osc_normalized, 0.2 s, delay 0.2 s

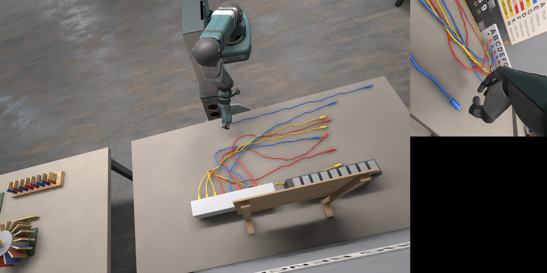R -37 -308 879, -35 -5 -94, 15 -99 -1, 5, tips 18 32 106, 18 62 108, 6 43 74. Base. Camera 47 -925 2004, -15 44 -89, 98 -4 -18

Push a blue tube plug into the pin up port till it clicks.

[0.000, 0.000, 0.000, 0.000, 0.000, 0.000, 0.89, 0.000, 0.000, 0.000, 0.000, 0.000, 0.000, 0.000, 0.000, 0.000, 0.100, -0.001, -0.047]
